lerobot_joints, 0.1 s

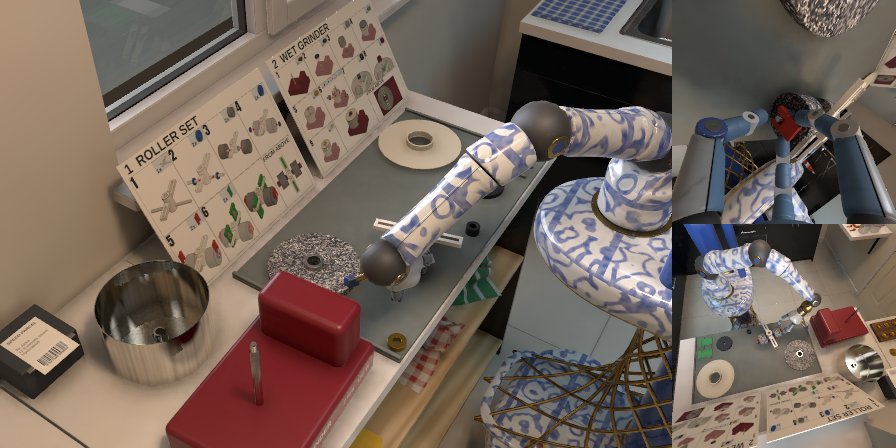R joints -62 61 -3 68 -26 87 145, 387 336 921, 14 -69 -71, 19 -69 70, 35, tips 0 -29 146, 21 11 147, -21 10 147. Torso joints 587. Base. Camera -32 1269 1961, 39 -63 -67, -84 -54 1
{"j1.pos": -61.7, "j2.pos": 61.3, "j3.pos": -2.7, "j4.pos": 68.1, "j5.pos": -25.8, "j6.pos": 86.7, "j7.pos": 145.1, "grip.pos": 24, "thumb_x.pos": 0.0, "thumb_y.pos": -29.4, "thumb_z.pos": 146.3, "index_x.pos": 20.6, "index_y.pos": 11.0, "index_z.pos": 147.0, "middle_x.pos": -21.0, "middle_y.pos": 10.2, "middle_z.pos": 147.5, "t1.pos": 587.3, "forward.pos": 0.0, "left.pos": 0.0, "turn_left.pos": 0.0}

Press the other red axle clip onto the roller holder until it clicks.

{"j1.pos": -61.7, "j2.pos": 61.3, "j3.pos": -2.7, "j4.pos": 68.1, "j5.pos": -25.8, "j6.pos": 86.7, "j7.pos": 145.1, "grip.pos": 24, "thumb_x.pos": 0.0, "thumb_y.pos": -27.9, "thumb_z.pos": 146.4, "index_x.pos": 20.3, "index_y.pos": 10.5, "index_z.pos": 146.8, "middle_x.pos": -20.9, "middle_y.pos": 10.0, "middle_z.pos": 147.4, "t1.pos": 587.3, "forward.pos": 0.0, "left.pos": 0.1, "turn_left.pos": 0.0}
